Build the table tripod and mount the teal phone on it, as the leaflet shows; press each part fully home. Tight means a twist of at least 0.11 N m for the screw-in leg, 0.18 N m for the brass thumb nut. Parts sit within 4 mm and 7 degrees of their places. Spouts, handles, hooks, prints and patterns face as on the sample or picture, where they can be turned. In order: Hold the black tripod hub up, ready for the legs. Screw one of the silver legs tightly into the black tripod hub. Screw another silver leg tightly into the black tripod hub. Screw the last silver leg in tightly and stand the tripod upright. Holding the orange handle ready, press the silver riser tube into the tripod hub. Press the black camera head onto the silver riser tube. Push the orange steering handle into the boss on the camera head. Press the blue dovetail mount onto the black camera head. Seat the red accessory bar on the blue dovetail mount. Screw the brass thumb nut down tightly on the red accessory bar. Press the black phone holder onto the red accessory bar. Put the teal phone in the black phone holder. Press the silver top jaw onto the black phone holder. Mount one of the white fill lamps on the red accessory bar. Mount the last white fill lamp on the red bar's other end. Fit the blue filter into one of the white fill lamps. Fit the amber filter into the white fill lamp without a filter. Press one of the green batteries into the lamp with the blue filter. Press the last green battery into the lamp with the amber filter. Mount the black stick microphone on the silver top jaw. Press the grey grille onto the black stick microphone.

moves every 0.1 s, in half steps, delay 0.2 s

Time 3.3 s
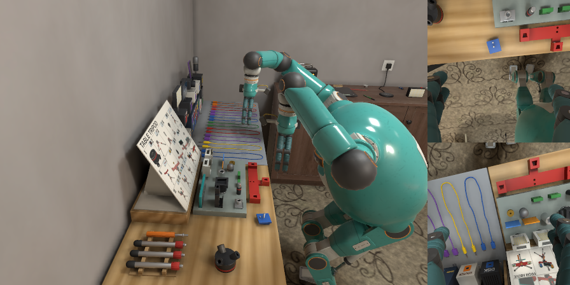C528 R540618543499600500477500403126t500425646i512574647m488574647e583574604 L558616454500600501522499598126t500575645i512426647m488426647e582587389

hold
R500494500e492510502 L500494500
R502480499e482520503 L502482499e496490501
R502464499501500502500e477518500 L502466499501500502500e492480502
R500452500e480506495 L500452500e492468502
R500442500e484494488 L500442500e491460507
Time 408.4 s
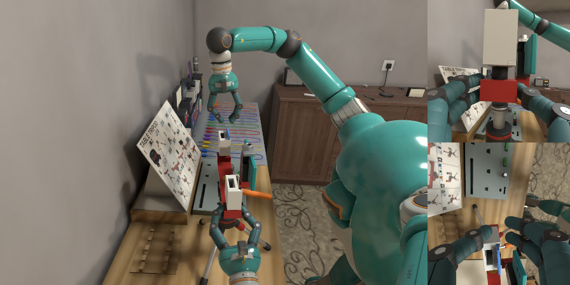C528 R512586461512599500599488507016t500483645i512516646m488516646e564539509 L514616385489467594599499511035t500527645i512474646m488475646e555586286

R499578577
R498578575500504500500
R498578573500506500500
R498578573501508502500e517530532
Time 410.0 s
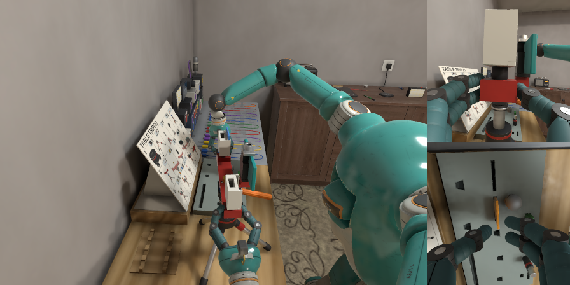C528 R511656521510599499599490493016t500483645i512516646m488516646e572567534 L514616386489467594599499511035t500527645i512474646m488475646e555586286

R502534499
R502528499
R500516500
hold
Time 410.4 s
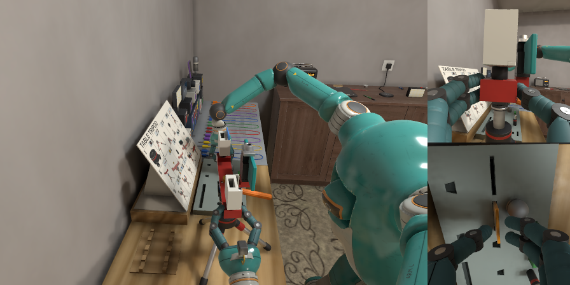C528 R512665521510599499599490493016t500483645i512516646m488516646e570570534 L514616386489467594599499511035t500527645i512474646m488475646e555586286

hold
hold
Rt500504500i500496500m500496500
hold
Rt500504500m500496500
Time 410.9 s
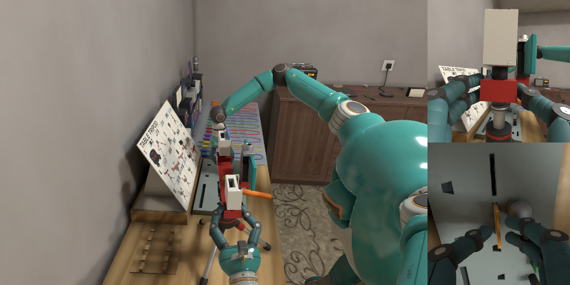C528 R512667521510599499599490493016t500483645i512516646m488516646e569571534 L514616386489467594599499511035t500527645i512474646m488475646e555586286

Rt500504500i500496500m500495500
Rt500504500i500496500m500495500
Rt500504500m500495500
Rt500504500i500496500m500495500
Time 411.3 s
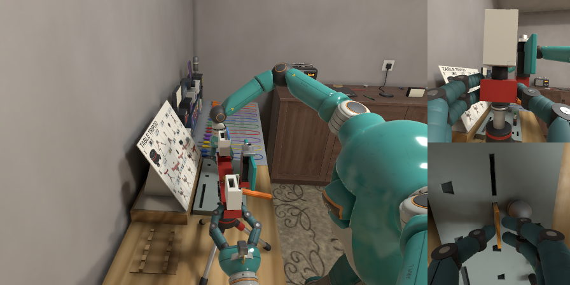C528 R512667521510599499599490493007t500487645i512512646m488511646e570571534 L514616386489467594599499511035t500527645i512474646m488475646e555586286

Rt500499500i500496500m500499500
Rt500505498i500497499m500495498
Rt500519490i500487494m500485493
Rt500531481i500479488m500477487
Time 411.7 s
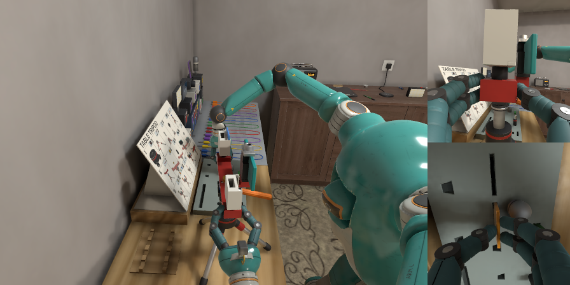C528 R512667521510599499599490493002t500489646i512508647m488508647e570571534 L514616386489467594599499511035t500527645i512474646m488475646e555586286

Rt500533477i500475485m500474484
R500490500t500532478m500473484
R500472500
R508450492t500531479 L499502502
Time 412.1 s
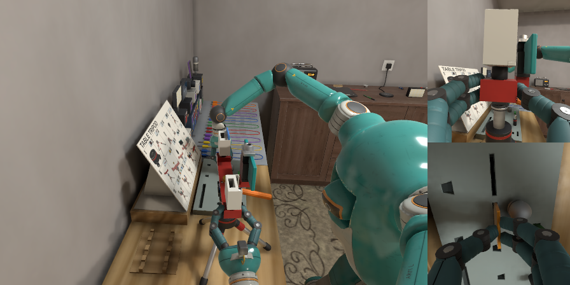C528 R512667521510599499599490493000t500492644i512507646m488507646e570571534 L514616386489467594599499511035t500527645i512474646m488475646e555586286

R522434475
R536428457
R544430442
R546432433500498500500
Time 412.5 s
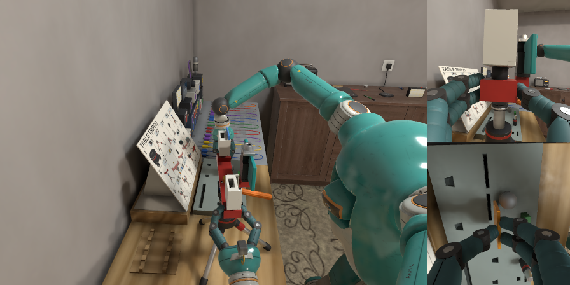C528 R515655517510600499599490493000t500492644i512507646m488507646e574567535 L514616386489467594599499511035t500527645i512474646m488475646e555586286

R544432429e528474503
R542434428e520474498
R538434429499498498500e511476495
R536434428e504476491
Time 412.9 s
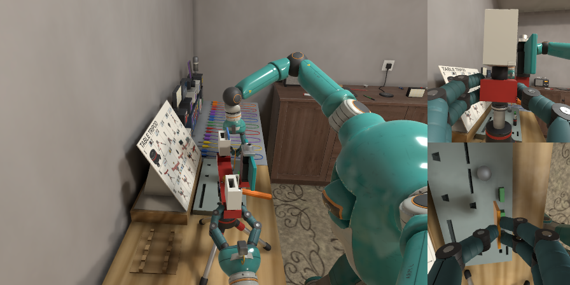C528 R525640503509600499599491494000t500492644i512507646m488507646e582562537 L514616386489467594599499511035t500527645i512474646m488475646e555586286

R533434424499498498500e499472488
R530436423499496498500e491470482
R526432424e488466479
R524432423e481462470
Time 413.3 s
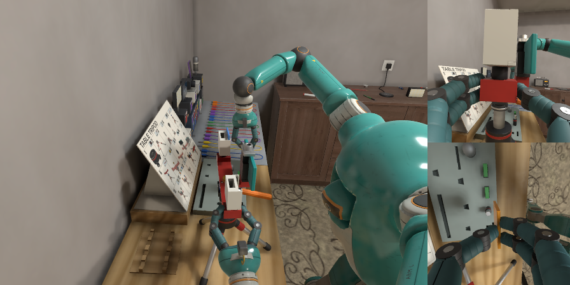C528 R533626487509600500599491495000t500492644i512507646m488507646e584556535 L514616386489467594599499511035t500527645i512474646m488475646e555586286

R519432422498498501500
R517434420e471468463
R515434421499496498500e467468457
R511434420e461468451
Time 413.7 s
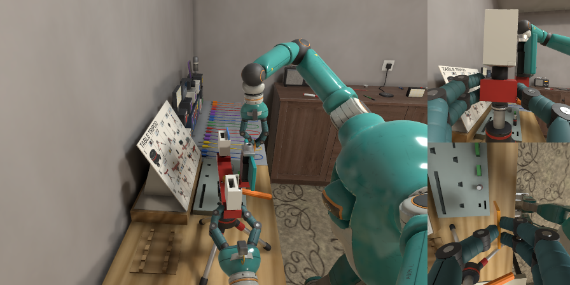C528 R538611470509600500600491497000t500492644i512507646m488507646e580548529 L514616386489467594599499511035t500527645i512474646m488475646e555586286

R506432417e460470447
R502434418500498500500
R500436419
R495434416498498501500
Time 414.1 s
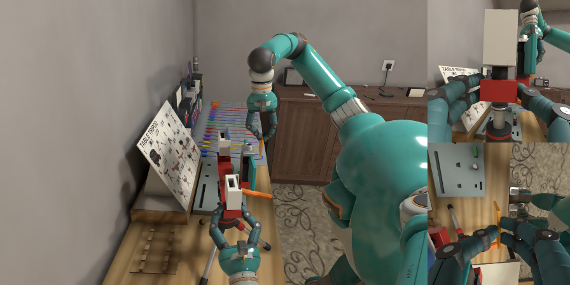C528 R540597452510600500600490499000t500492644i512507646m488507646e572541519 L514616386489467594599499511035t500527645i512474646m488475646e555586286

R491434417498496501500
R487436416
R484438415500498500500e481468412
R478442415500498500500e484472407
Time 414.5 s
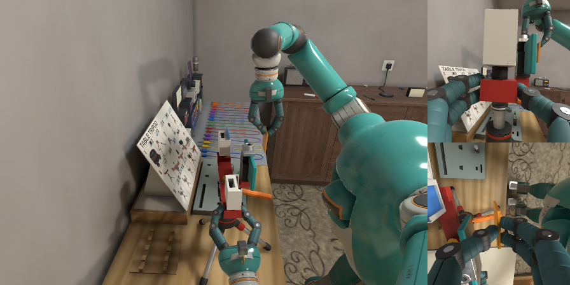C528 R539582434509600500600491501000t500492644i512507646m488507646e566534504 L514616386489467594599499511035t500527645i512474646m488475646e555586286

R474442414e485478402
R468444416500498500500e486486398
R463450415500496500500
R457458414
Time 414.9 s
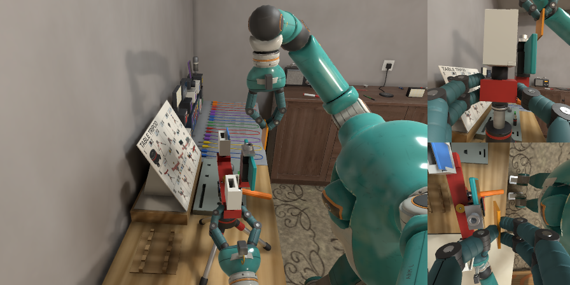C528 R535569415510600501600490502000t500492644i512507646m488507646e562528484 L514616386489467594599499511035t500527645i512474646m488475646e555586286

R452466418
R452478426498500501500
R452498434
R453516443t500530480i500474485
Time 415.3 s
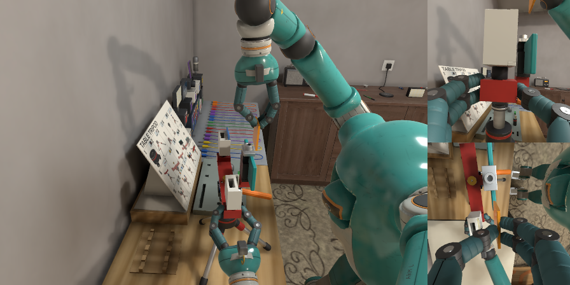C528 R526561397510599501599490504000t500492644i512507646m488507646e558529459 L514616386489467594599499511035t500527645i512474646m488475646e555586286

R463534456e500534427
R476550474
R487552491
R494544500
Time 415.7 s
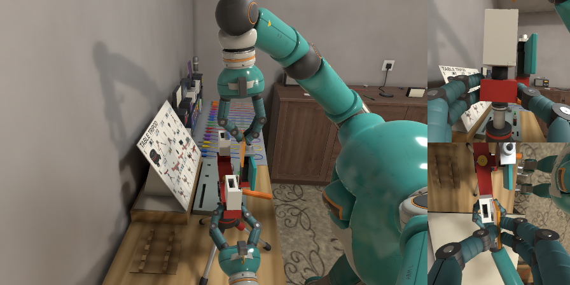C528 R518565387511599501599489504000t500492644i512507646m488507646e557537438 L514616385489467594599499511035t500527645i512474646m488475646e555586286

R498528501
hold
hold
R501500502500498500500
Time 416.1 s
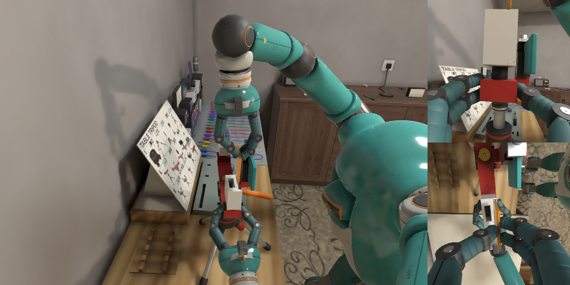C528 R517574385510600501599490504000t500492644i512507646m488507646e555538441 L514616386489467594599499511035t500527645i512474646m488475646e555586286

hold
R498502501
R499510498501496498500
R501518498501492496500
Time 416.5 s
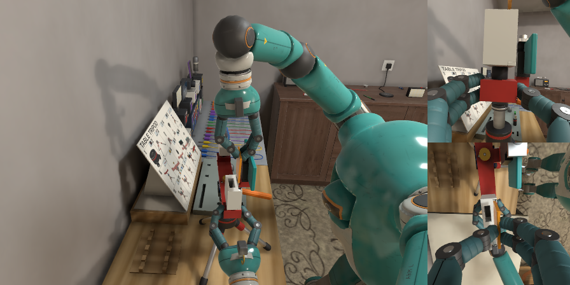C528 R517574385510600501599490505000t500492644i512507646m488507646e555538442 L514616386489467594599499511035t500527645i512474646m488475646e555586286

R501518498501492498500
R500516500
R498514501
R499512502
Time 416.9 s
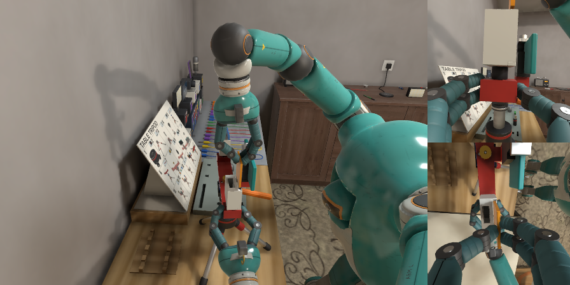C528 R517577385511599502599488509000t500492644i512507646m488507646e554539441 L514616386489467594599499511035t500527645i512474646m488475646e555586286

R499508502
hold
hold
R498512501 L499502504
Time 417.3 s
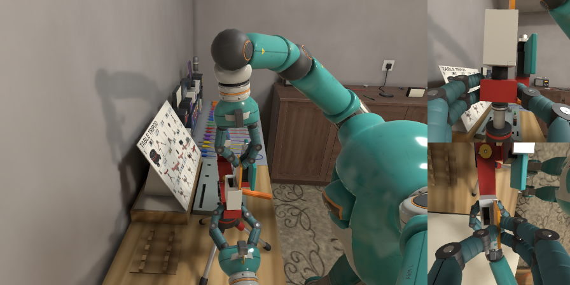C528 R517579385511599502599489509000t500492644i512507646m488507646e553539443 L514616386489467594599499511035t500527645i512474646m488475646e555586286

R500524500 L497502505
R499530502
R499530502
R499532502499502498500
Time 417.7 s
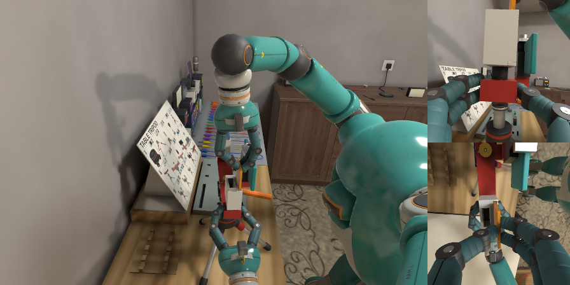C528 R517582385511599502599489509000t500492644i512507646m488507646e553540444 L514616385489467594599499511035t500527645i512474646m488475646e555586286

R498532501
R498526501
R499520502
R499516502 L500498506
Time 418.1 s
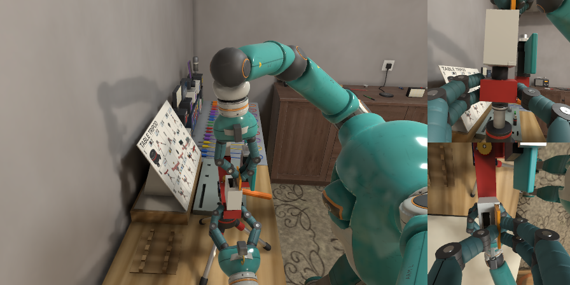C528 R517587385512599502599488509000t500492644i512507646m488507646e551541446 L514616385489467594599499511035t500527645i512474646m488475646e555586286

R499514502
R498510501
hold
hold
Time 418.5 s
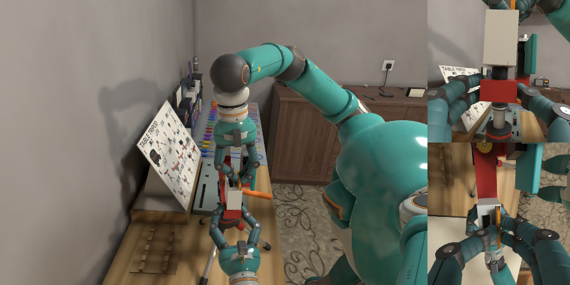C528 R517590385512599502599488509000t500492644i512507646m488507646e550541447 L514616386489467594599499511035t500527645i512474646m488475646e555586286

hold
hold
R500508500 L497498505
R500510500 L497496505
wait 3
Rt500529481i500473484m500472484
hold
hold
R500504500 L499498504
R500500500 L499502504
hold
R500500500t500523487i500479489m500479489
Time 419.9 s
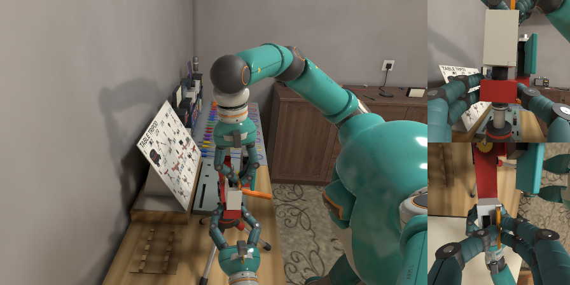C528 R517590385512599502599488508000t500492644i512507646m488507646e550541447 L514616386489467594599499511035t500527645i512474646m488475646e555586286

Rt500508496i500493497m500492497
Rt500499500i500501500m500501500
Rt500498500i500502500m500502500
Rt500497500i500503500m500503500
Ri500503500m500503500
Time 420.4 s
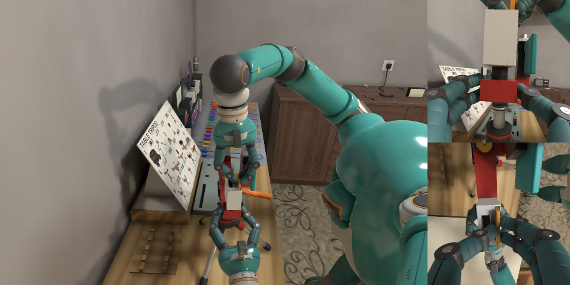C528 R517590385512599502599488509001t500490645i512509646m488508647e550541447 L514616386489467594599499511035t500527645i512474646m488475646e555586286

hold
Rm500503500
Rt500499500i500501500
Rt500498500i500501500
Rt500498501i500501500m500501500
Rm500501500
hold
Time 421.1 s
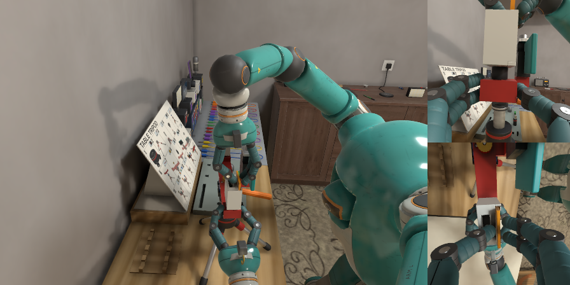C528 R517590385512599502599488509008t500487645i512512646m488512647e550541447 L514616386489467594599499511035t500527645i512474646m488475646e555586286

R501496502t500496500i500505500m500505500
R501478502t500494500i500506500m500506500
R499458504
R499442527 L499502504
R501434554
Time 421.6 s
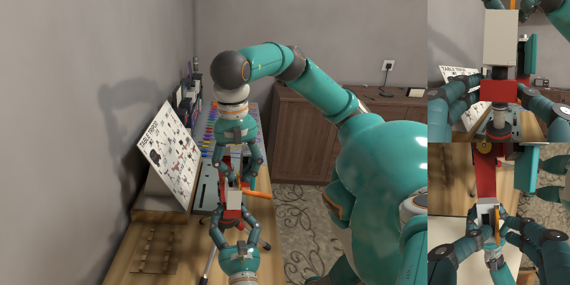C528 R517588385512599502599488509016t500483646i512516646m488516647e551541446 L514616386489467594599499511035t500527645i512474646m488475646e555586286

R504440580
R506454596500502500500e516462585
R507470604e517468597
R505482607500502500500e516478599
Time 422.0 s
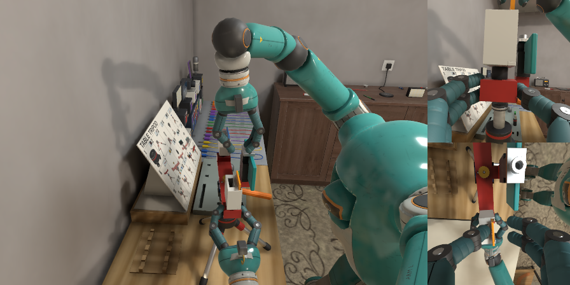C528 R518575395512599502599488509022t500480646i512519646m488519647e553536454 L514616386489467594599499511035t500527645i512474646m488475646e555586286

R506496609499504498500e516490601
R506506609e518498601
R505518607500504500500e520506598
R507526606500504500500e523510595
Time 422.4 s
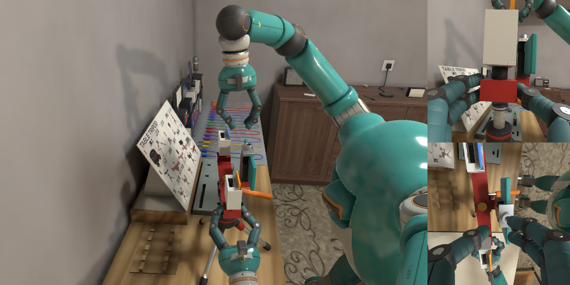C528 R519571421512599501599488506022t500480646i512519646m488519647e557530475 L514616386489467594599499511035t500527645i512474646m488475646e555586286

R507538604501504498500e524518591
R506542600e526522584
R506550596502504499500
R506554594500504500500
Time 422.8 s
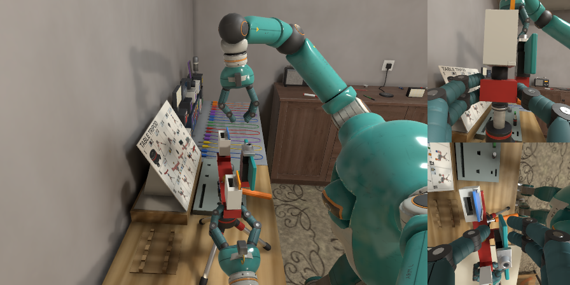C528 R521577443512599500599488503022t500480646i512519646m488519647e562533496 L514616386489467594599499511035t500527645i512474646m488475646e555586286

R505560592500504500500
R506566588
R507570583500502500500
R506572581500504500500e532534555
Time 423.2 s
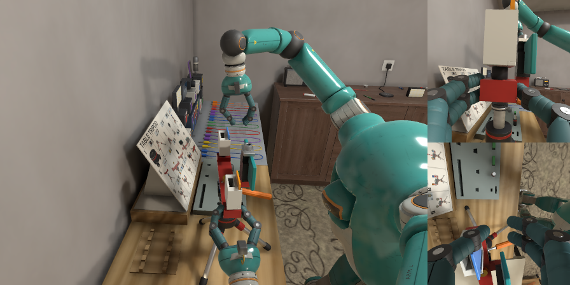C528 R522590463512599500599488501022t500480646i512519646m488519647e568540513 L514616386489467594599499511035t500527645i512474646m488475646e555586286

R506576579499504498500
R506578573499504498500
R506584571502504499500
R505584569500504500500
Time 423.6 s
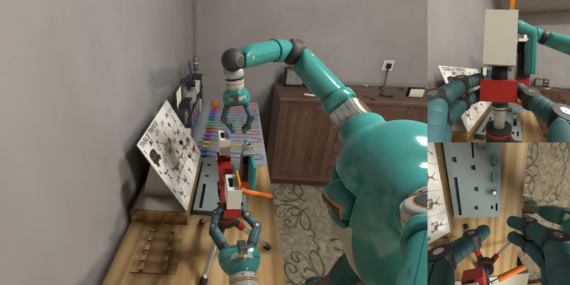C528 R524605480513599499599487498022t500480646i512519646m488519647e575548526 L514616386489467594599499511035t500527645i512474646m488475646e555586287

R506586565500504500500
R507588562
R506590559500502500500e519530522
R506594557500504500500e515524517
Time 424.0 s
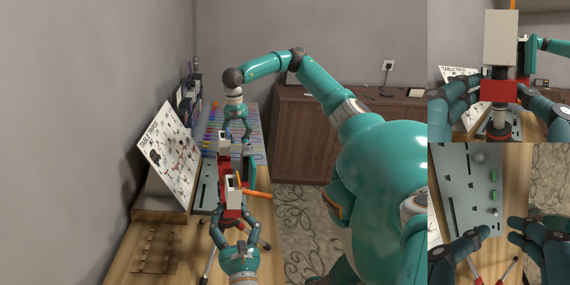C528 R525624494513599499599487496022t500480646i512519646m488519647e580557534 L514616386489467594599499511035t500527645i512474646m488475646e555586287

R506596552
R507596546
R506596538500502500500
R508590529
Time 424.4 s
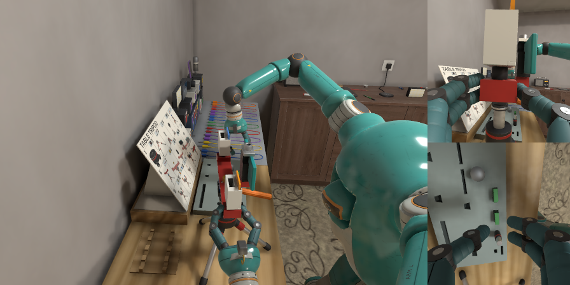C528 R526644506513599499599487494022t500480646i512519646m488519647e583563538 L514616386489467594599499511035t500527645i512474646m488475646e555586286

R509578516
R508562506
R506548500e484506494
R504540499e486506496
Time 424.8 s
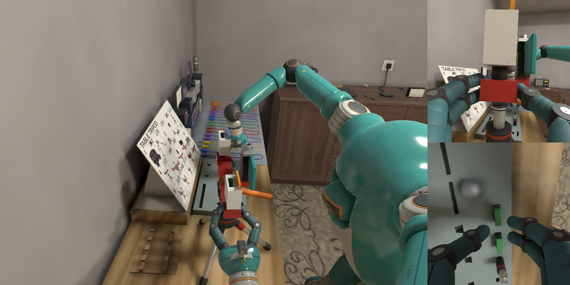C528 R528662511513599498599487493022t500480646i512519646m488519647e581568539 L514616386489467594599499511035t500527645i512474646m488475646e555586286

R502532499e489508497
R504530501
R502518501
hold
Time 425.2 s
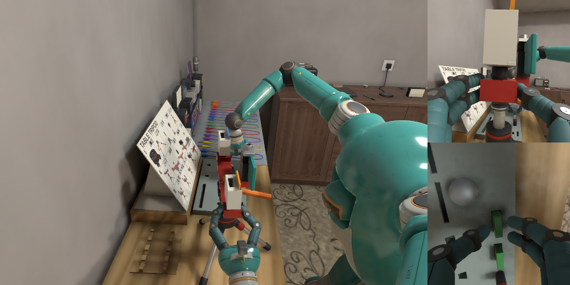C528 R529670511513599499599487493022t500480646i512519646m488519647e578570538 L514616386489467594599499511035t500527645i512474646m488475646e555586286

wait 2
Rt500505500i500496500m500495500
hold
Rt500505500i500496500m500495500
Rt500505500i500496500m500494500
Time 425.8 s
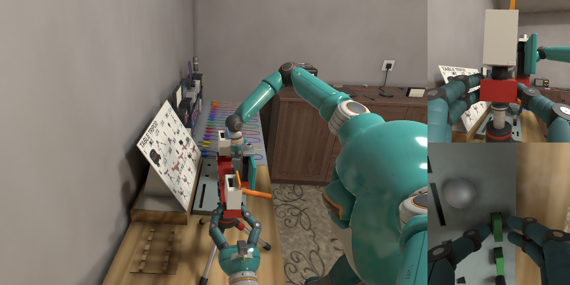C528 R529672511513599499599487493021t500481646i512518646m488518647e577571538 L514616386489467594599499511035t500527645i512474646m488475646e555586286

Rt500505500i500496500m500494500
Rt500505500i500496500m500494500
Rt500500499i500495500m500499499
Rt500508496i500496498m500494497
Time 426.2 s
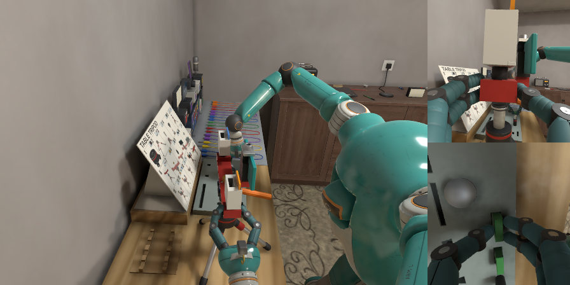C528 R529672511513599499599487493009t500486646i512513646m488512647e577571538 L514616386489467594599499511035t500527645i512474646m488475646e555586286

Rt500521489i500486493m500483492
Rt500533480i500478488m500475487
R500490500t500534478i500475487m500472485
R500470500i500475487
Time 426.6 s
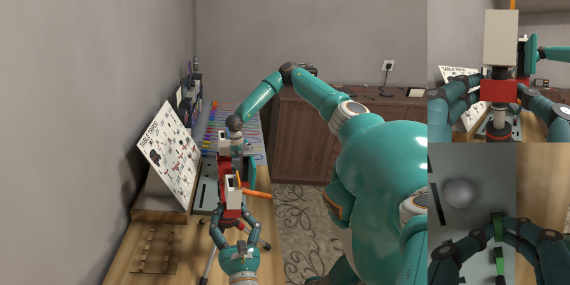C528 R529672511513599499599487493006t500488645i512511646m488511647e577571538 L514616386489467594599499511035t500527645i512474646m488475646e555586286

R499442496
R495418491
R493402483t500532479i500475486
R491396476500498500500
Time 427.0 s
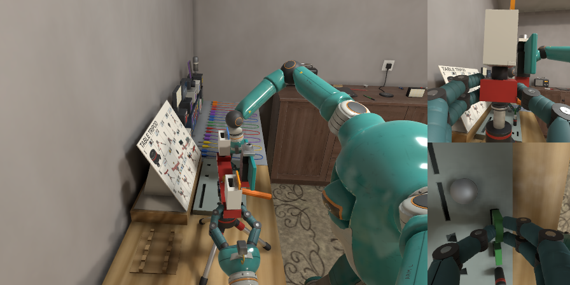C528 R529665511513599499599487493004t500489645i512511646m488511646e580569539 L514616386489467594599499511035t500527645i512474646m488475646e555586286

R489396468500496500500e508466492
R487398462
R484400457499496498500
R483402455499496498500
